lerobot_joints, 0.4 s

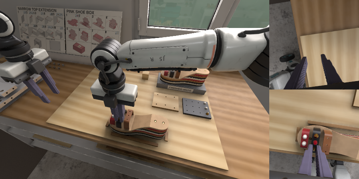R joints 104 -8 -99 84 -75 81 93, 370 116 98, 0 0 -100, -6 -100 0, 10. L joints 122 78 -112 111 99 -97 -61, 386 399 151, 0 0 -100, 100 -6 0, 40. Torso joints 268. Base. Camera 149 15 481, 70 13 -70, 19 -98 0
{"right_j1.pos": 103.6, "right_j2.pos": -7.8, "right_j3.pos": -99.4, "right_j4.pos": 83.9, "right_j5.pos": -75.4, "right_j6.pos": 80.6, "right_j7.pos": 92.6, "right_grip.pos": 8, "left_j1.pos": 122.2, "left_j2.pos": 77.8, "left_j3.pos": -112.0, "left_j4.pos": 110.7, "left_j5.pos": 99.5, "left_j6.pos": -96.7, "left_j7.pos": -61.2, "left_grip.pos": 31, "t1.pos": 268.1, "forward.pos": 0.0, "left.pos": 0.0, "turn_left.pos": 0.0}

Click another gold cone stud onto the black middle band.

{"right_j1.pos": 103.6, "right_j2.pos": -7.6, "right_j3.pos": -99.4, "right_j4.pos": 84.3, "right_j5.pos": -75.5, "right_j6.pos": 80.5, "right_j7.pos": 92.8, "right_grip.pos": 20, "left_j1.pos": 122.3, "left_j2.pos": 77.8, "left_j3.pos": -111.9, "left_j4.pos": 110.6, "left_j5.pos": 99.6, "left_j6.pos": -96.8, "left_j7.pos": -61.2, "left_grip.pos": 31, "t1.pos": 267.8, "forward.pos": 0.0, "left.pos": 0.0, "turn_left.pos": 0.0}
